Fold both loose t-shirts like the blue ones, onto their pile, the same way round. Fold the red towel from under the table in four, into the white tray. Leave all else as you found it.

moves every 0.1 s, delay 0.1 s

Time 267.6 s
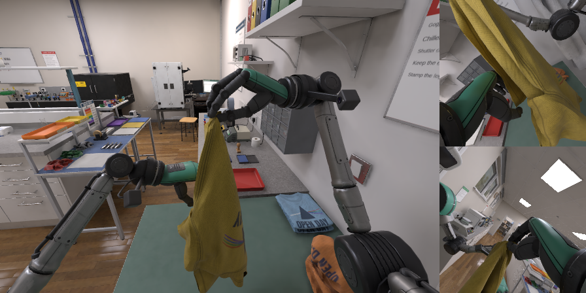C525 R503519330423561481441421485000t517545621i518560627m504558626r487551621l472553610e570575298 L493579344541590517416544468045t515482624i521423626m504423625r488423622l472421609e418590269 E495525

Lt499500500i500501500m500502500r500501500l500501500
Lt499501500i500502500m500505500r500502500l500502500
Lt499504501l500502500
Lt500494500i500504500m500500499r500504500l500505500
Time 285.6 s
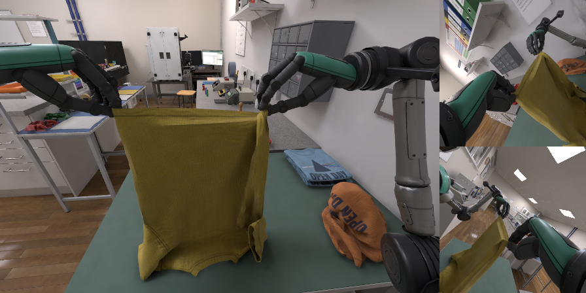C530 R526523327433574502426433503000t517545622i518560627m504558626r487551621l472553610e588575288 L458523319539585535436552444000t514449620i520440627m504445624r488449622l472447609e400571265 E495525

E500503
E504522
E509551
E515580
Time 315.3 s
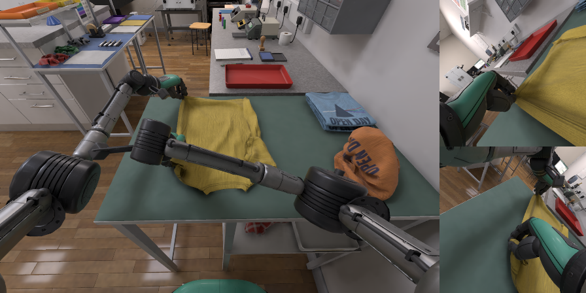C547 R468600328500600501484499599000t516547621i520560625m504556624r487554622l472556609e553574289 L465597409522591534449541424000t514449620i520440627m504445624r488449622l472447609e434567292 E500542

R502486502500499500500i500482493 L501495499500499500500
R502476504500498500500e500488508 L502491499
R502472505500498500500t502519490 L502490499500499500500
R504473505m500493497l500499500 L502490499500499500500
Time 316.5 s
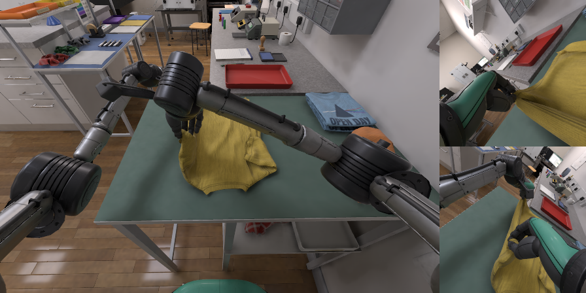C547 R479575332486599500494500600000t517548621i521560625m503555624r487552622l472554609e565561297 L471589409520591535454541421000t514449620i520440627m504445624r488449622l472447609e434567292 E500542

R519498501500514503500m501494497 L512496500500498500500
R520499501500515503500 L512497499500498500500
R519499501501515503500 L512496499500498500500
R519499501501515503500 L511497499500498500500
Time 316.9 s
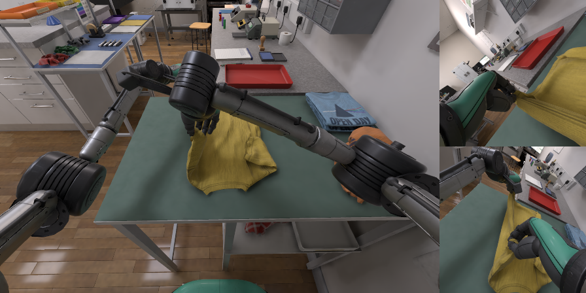C547 R487574333481598504516499599000t517548621i521559625m504555624r487552622l472554609e570562296 L476587409519591536456540420000t514449620i520440627m504445624r488449622l472447609e436568292 E500542

R519499500500515503500 L511497500500497500500
R519500500500515503500 L512498500
R518504500499515502500e507502497 L513500500500498500500
R517508501499515502500e509498498 L512502500500498500500
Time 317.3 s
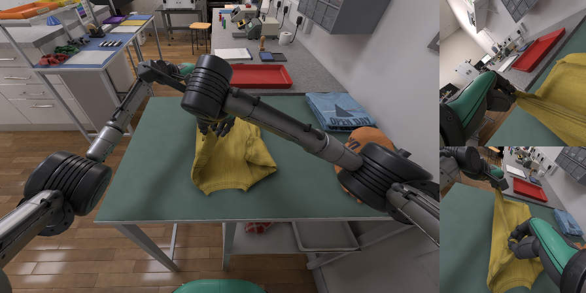C547 R496574333477597509538500593000t517548621i521559625m504555624r487552622l472554609e573564294 L481586409518591536459540418000t514449620i520440627m504445624r488449622l472447609e439568293 E500542

R517510501499514502500e511495500 L512504500500498500500
R517511500498514502500e513489502 L512504499
R518510500498515501500e514484503 L512504500500498500500
R518509501499515501500e514482503 L512503500
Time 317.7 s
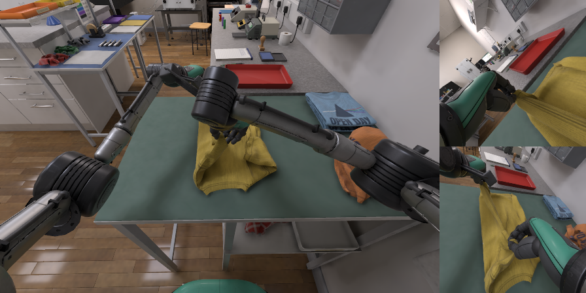C547 R503579334476596512557504582000t517548621i521559625m504555624r487552622l472554609e578562294 L486588409517592536461540417000t514449620i520440627m504445624r488449622l472447609e442569293 E500542

R517510500499515502500e513485502 L513504499500498500500
R517511500498515502500e511488501 L512505500
R517514500497515503500e510493499 L512507500500499500500
R517517500497516503500e509498497 L511510500501499500500
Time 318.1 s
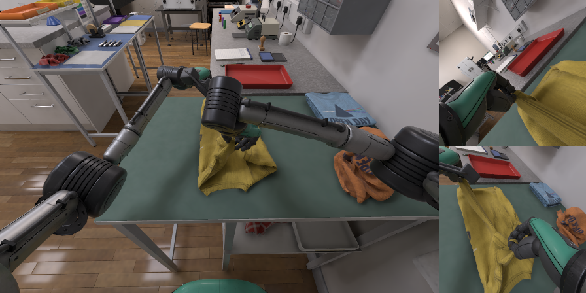C547 R511584334477596516574507566000t517548621i521559625m504555624r487552622l472554609e584555295 L491590409516592537463540416000t514449620i520440627m504445624r488449622l472447609e445569293 E500542

R517519500497516503500e509500496 L511511500500498500500
R514516500498514503500e508499497 L510509500
R508509499499508502500e505499498 L506505500
hold
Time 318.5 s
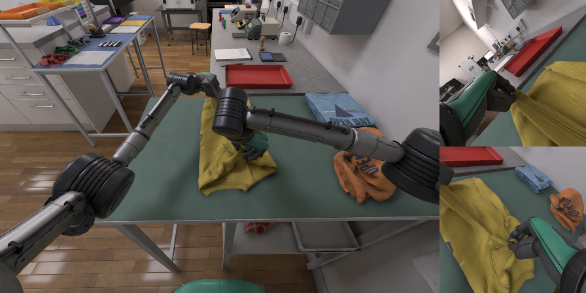C547 R517591334475595518587514548000t516548621i521559625m504555624r487552622l472554609e588555293 L496595409515592537465540415000t514449620i520440627m504445624r488449622l472447609e449569293 E500542

hold
hold
R500500500
hold
R500502500 L501501499
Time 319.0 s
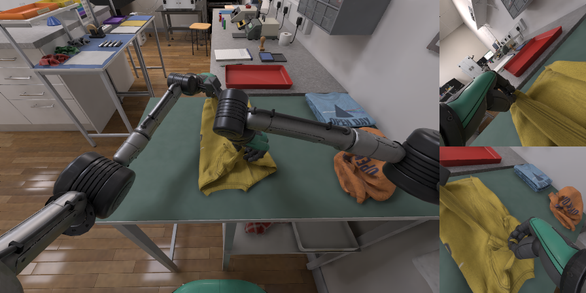C547 R517591334475595518587514548000t516548621i521559625m504555624r487552622l472554609e588555293 L496595409516592537465540415000t514449620i520440627m504445624r488449622l472447609e449569293 E500542

R499506500e501497501 L501503499
R499508499e501495502 L501505499
R499508500e501496501 L501505499
R499506500e501497501 L501503500
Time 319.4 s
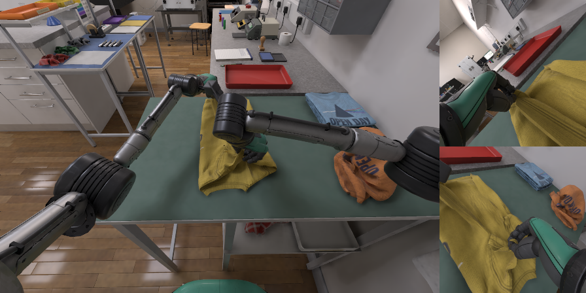C547 R517594334475595518587514548000t516548621i521559625m504555624r487552622l472554609e588554293 L496596409516592537465540415000t514449620i520440627m504445624r488449622l472447609e449570293 E500542

hold
hold
L500499499
hold
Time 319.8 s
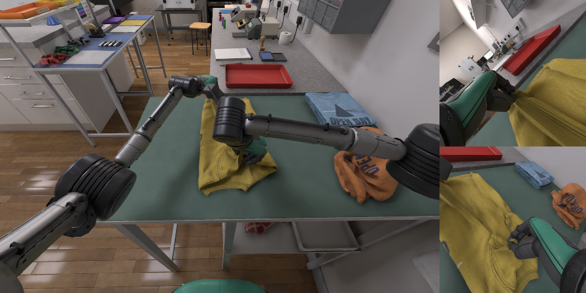C547 R517595334475595518587514548000t516548621i521559625m504555624r487552622l472554609e588553294 L497597409516592537465540415000t514449620i520440627m504445624r488449622l472447609e450570292 E500542

hold
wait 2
Rt501509495i500489496m500499499r500504500l500504500 Lt503492496i500514494m501501499r499496500l499495500
Rt499491502i500501499m500508501r500508500l500511500 Lt501512502i501500497m500492501r499487500l498488501
Rt498478504i500509500m500513501r500512500l500514500 Lt501526504i501491498m500487501r500484500l500485500
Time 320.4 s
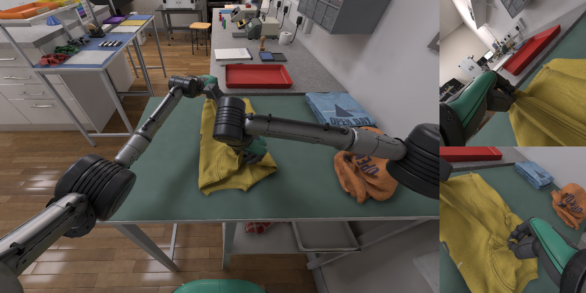C547 R517595334475595518587514548000t517548621i521559625m504555624r487554622l472556609e588553294 L497597408516592537465540415000t514449620i520440627m504444624r487446622l472445609e450570292 E500542

Rt498476504i500511500m500514501r501508499l500509500 Lt501529504i501489499m500486501r501489500
Ri500509501r500509500l501508500 Li500490501r501492500l501493499
Rt500493500i500503500m500503500r500507500 Lt500507501i500496501m500497501l501494500
Rt500499500
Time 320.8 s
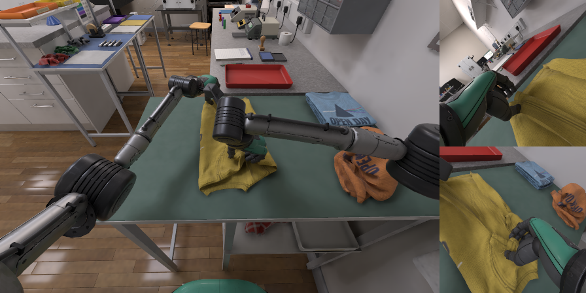C547 R517595334475595518587514548031t515524625i521570625m504570625r488568621l473571610e588553294 L497597409516592537465540415033t515477624i521429626m504429625r488430622l472430609e450570292 E500542

Lt500501501i500501500
L500500500
hold
hold
Lt499501500
hold
Lt499500500
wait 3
R501497500t500499500i500501500m500501500r500501500l500501500 L500498500
R501486500e502485503 L502491499
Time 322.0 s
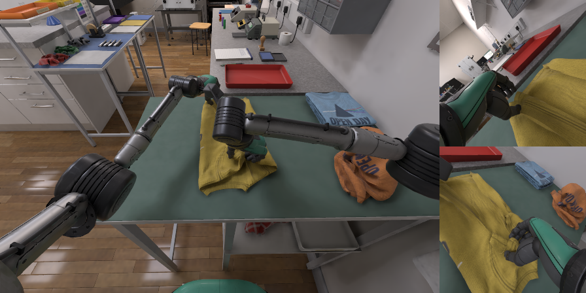C547 R517595334475595518587514548030t515524625i521569625m504570625r488570621l473572609e588553294 L497597409516592537465540415032t515477625i521430626m504430626r488430622l473427610e450570292 E500542

R502475502500499500500t500498500i500502500r500502500l500502500e504470506 L504482498t500502500i500499500m500499500r500499500l500499500
R505475511500493497500m500501500e506464505 L501480495499498501500t500501500
R507482521500487494500e506470502 L497482493498497501500
R508486527500485493500e505479500 L495483493497497501500
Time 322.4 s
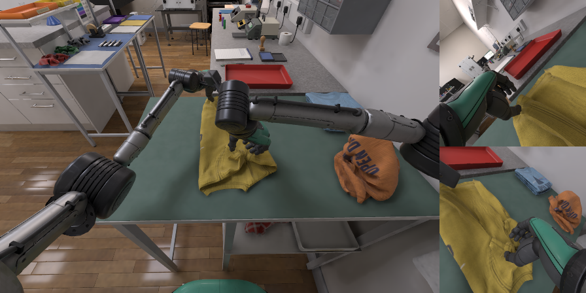C547 R519586338477596516583511554033t515523625i521571625m504571625r487572621l473574609e591540296 L497590407514592536466539414034t514478625i521429626m504429626r488429622l473426610e449569293 E500542

R508487527500485493500e505485499 L494484493496497501500
R508487527501484493500 L494484493497496502500e490494504
R508486527501484492500 L495483493497496502500e489492504
R508487526501485492500 L495483493497497501500e490491505
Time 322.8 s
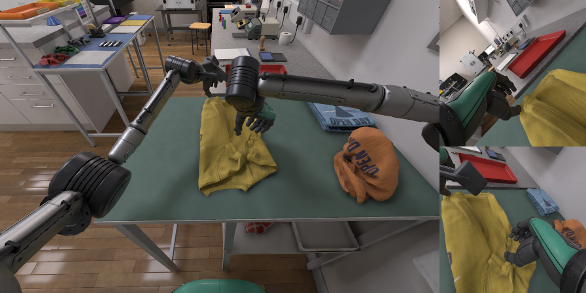C547 R522581348484598512571503570034t515523625i521571625m504571625r487572621l473574609e592535295 L495584404511594533470535411034t514478625i521429626m504429626r488429622l473426610e446568293 E500542

R508488525501485493500 L495484492496497501500e490491504
R509492525502485495500e507500497 L495488491496497501500e492495502
R510497524503485496500 L497493490497497500500e494499500
R511500524503485496500 L497496489497497501500e493500499
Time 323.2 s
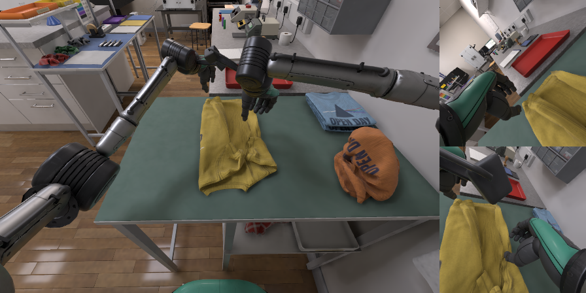C547 R526577361492599511550495586034t515523625i521571625m504571625r487572621l473574609e595532294 L492577400508596528474529408034t514478625i521429626m504429626r488429622l473426610e442565294 E500542

R510499524504485496500 L496496489497497501500e492499500
R509500524504485496500 L496496489497497501500e492498500
R509500524504485496500 L496496489497497501500e492497500
R510500524503486497500 L497495489497497500500
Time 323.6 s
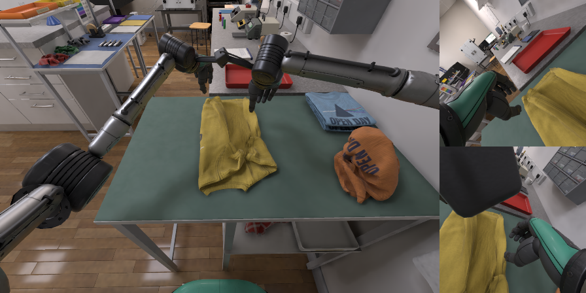C547 R531577372495599514529488595034t515523625i521571625m504571625r487572621l473574609e597532292 L491576395505597525478525406034t514478625i521429626m504429626r488429622l473426610e438565294 E500542

R511501523503486497500 L496496489496497500500
R510500523503485497500 L496496489496498501500
R509500524503485496500 L497496489497498501500
R509500524503485496500 L496496489497497501500
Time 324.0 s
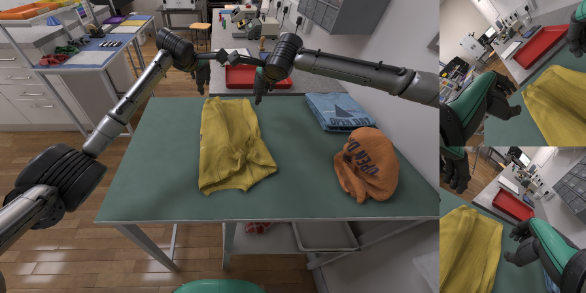C547 R534577381497598517509483598034t515523625i521571625m504571625r487572621l473574609e598533292 L489574391504598521482521404034t514478625i521429626m504429626r488429622l473426610e437565294 E500542

R509500522503486497500 L496496489497497501500
R506500513503492499500
R502500504 L499499498
hold
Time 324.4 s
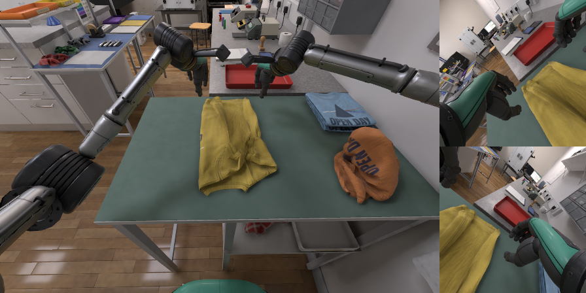C547 R538577390498598521490479597034t515523625i521571625m504571625r487572621l473574609e598533292 L488573387502598517485517403034t514478625i521429626m504429626r488429622l473426610e436565293 E500542

R499500499500500500500
hold
R501500500t500497500i500502500m500502500r500502500l500502500 L501501501t501496500i500504500m500504500r500503500l500501500
R507499502499499500500t500494500i500505500m500506500r500505500l500506500 L505506508500501500500t501494500i500506500m500506500r500505500l500503500
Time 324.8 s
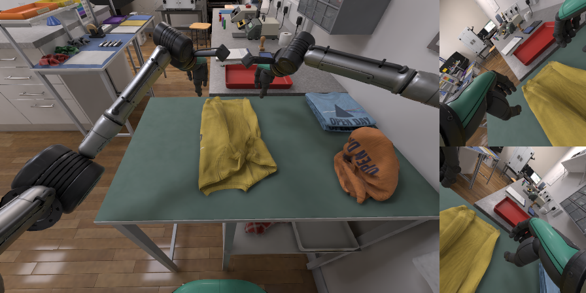C547 R538577390498598521490479597034t515522625i521571625m504571625r487572621l473574609e598534292 L488573387502598517485517403034t514478625i521429626m504429626r488429622l473426610e436565294 E500542

R513498503497498499500i500505500m500505500 L509512515501502500500t500494500i500506500m500506500r500505500l500504500
R515497505497498499500 L511515518502503500500t500494500i500506500m500506500r500506500l500504500
R515497505497498500500 L510515519502503499500t500495500i500506500m500506500r500506500l500505500
R516497504497498500500 L510514519502503499500t500495500i500506500m500506500r500506500l500505500
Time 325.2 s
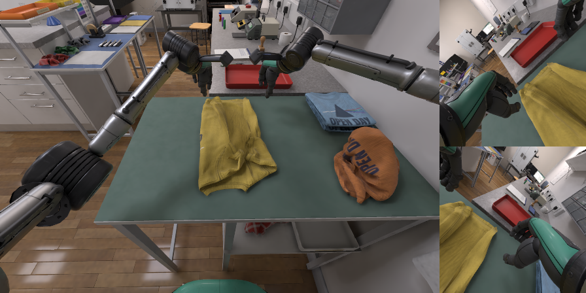C547 R544576392498599517486483598045t514517625i521577625m504577625r487577621l473580610e599533291 L492579394503598518481519404017t515470625i521438626m504438626r488437622l473432610e441564295 E500542

R514497504497498500500 L510514518502503500500t500495500i500506500m500506500r500506500l500506500
R508498502 L508513514t500495500l500506500
L505513511t500496499i500503499m500502499l500506500
L504513510t501492497i500505498m500503498
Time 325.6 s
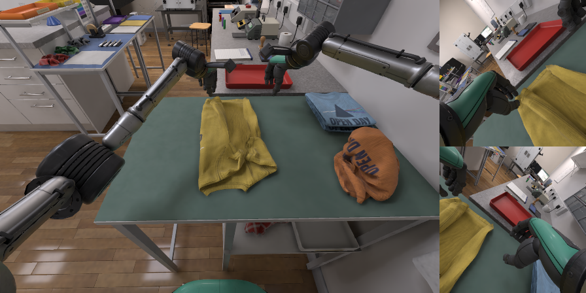C547 R548576393498599514485486598045t514517625i521577625m504577625r487577621l473580609e600533291 L495585400504598520478520404006t515464625i521443626m504443626r488442622l472438610e445562296 E500542

L504513510t500499500i500500499m500500499
L504512509i500499501
L505512508m500499501
L503512506
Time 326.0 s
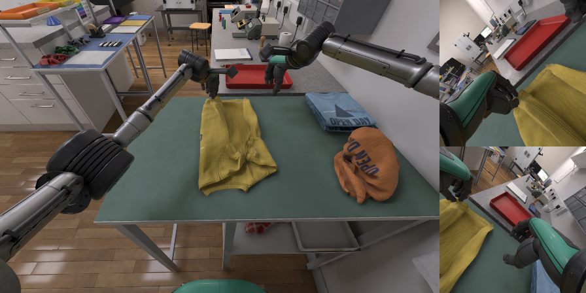C547 R548576393498599514485486598045t514517625i521577625m504577625r487577621l473580609e600533291 L497591405504598520479520404003t515462624i521444625m504444625r488443622l472441610e450560297 E500542

L502511503
L501510502
L501510501
L502509501
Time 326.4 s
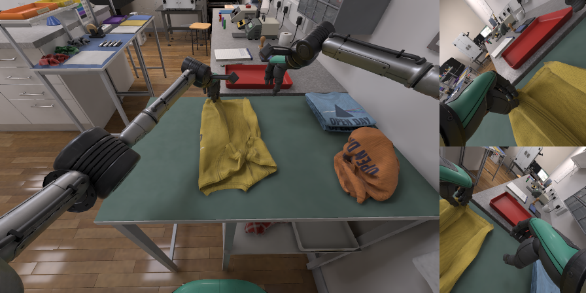C547 R548576393498599514485486598045t514517625i521577625m504577625r487577621l473580609e600533291 L498596406504598520479520404004t515463625i521444626m504444625r488443622l472441610e453559298 E500542

L502509501
L504506501
L506503500e502496502
Re500496500 L508501500e502494502
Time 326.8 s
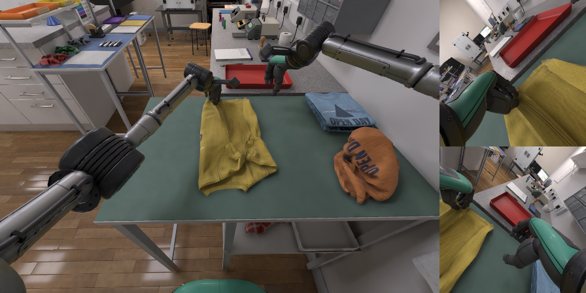C547 R548575393498599514485486598045t514517625i521577625m504577625r487577621l473580609e600533291 L499599407504598520479520404004t515463624i521444626m504444625r488443622l472441610e455559297 E500542

L508501500e503494501
L508501500
L507499500
L505493499e498495501
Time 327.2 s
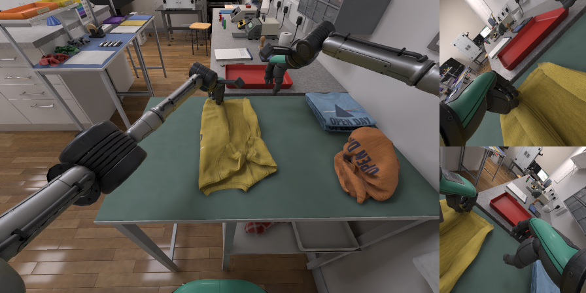C547 R548575393498599514485486598045t514517625i521577625m504577625r487577621l473580609e600532291 L503599407504598520479520404004t514462624i521444626m504444625r488443622l472441610e457556298 E500542

L502486498
L500483497
L501483497
L501489499
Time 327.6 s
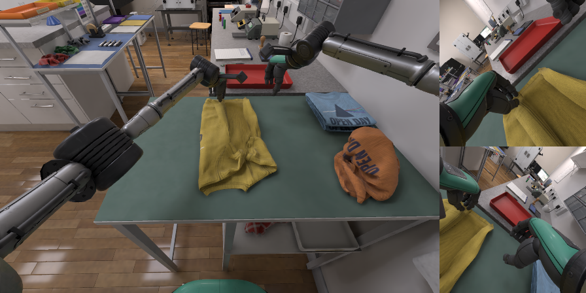C547 R548575393498599514485486598045t514517625i521577625m504577625r487577621l473580609e600532291 L504594406504598520479520404004t515463624i521444626m504444625r488443622l472441610e456555299 E500542

L500496500
hold
hold
R494504504499501499500 L498494484498505501500t500502500i500498500m500498500r500498500l500498500
R488509507497502499500 L497487467496510501500t500508500i500492500m500492500r500493500l501494499
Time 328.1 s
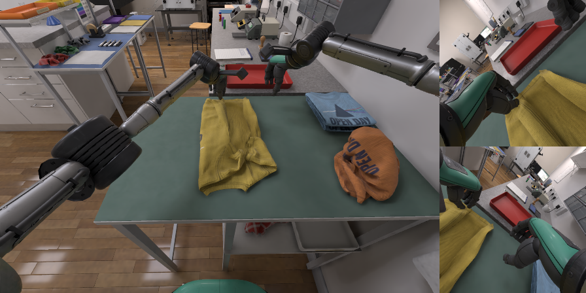C547 R548576393498599514485486598045t514517625i521577625m504577625r487577621l473580609e598532292 L504591405504598519478520405004t515463624i521444626m504444625r488443622l472441610e452556299 E500542

R484511508496502499500 L495485461494512502500t500512500i500488500m500488500r500489500l499489500
R484510509497502500500 L495485461494513502500l500490500
R486511509497502500500 L496485461494513502500e473505495
R487511508497502499500 L497486461494513503500e476502495
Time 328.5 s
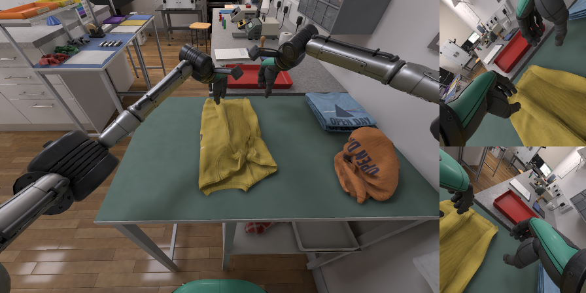C547 R542580396499600509487491599045t514517625i521577625m504577625r487577621l473580609e592533295 L503586391504599513463513408025t515473625i521433626m504433625r488433622l472431609e442561296 E500542

R486511508497503499500 L497485461494512503500e480501496
R486511508497503500500 L496486462494512502500
R489513506 L498491470495512501500
R492513504 L502495479497512500500
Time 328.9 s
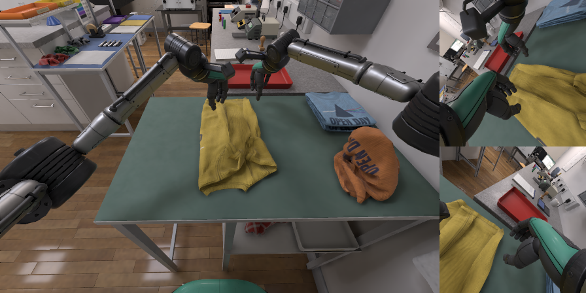C547 R536585400500600503491497600045t514517625i521577625m504577625r487577621l473580609e581535300 L501580374502600505446505416028t515475624i521432626m504431625r488431622l473429609e432562294 E500542

R494514503 L504498482499512500500
R495515502 L504498482500512500500
R494514502 L503498483500512500500
R493514502 L503498483499512500500
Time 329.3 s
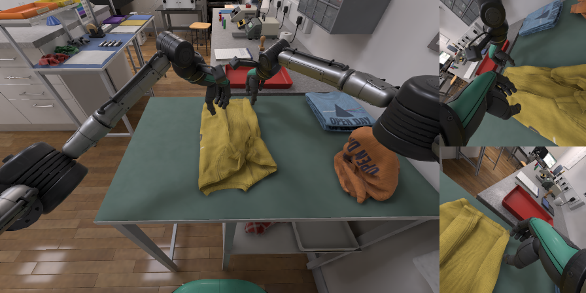C547 R533592401500600503491497600045t514517625i521577625m504577625r487577621l473580609e576538301 L502579365502600503432504427028t515475624i521432626m504431625r488431622l473429609e428564292 E500542

R493515502 L502499483499511500500
R495514503 L503499483500511500500
R501508502 L504499487500509500500
R505503500 L506500491499507500500
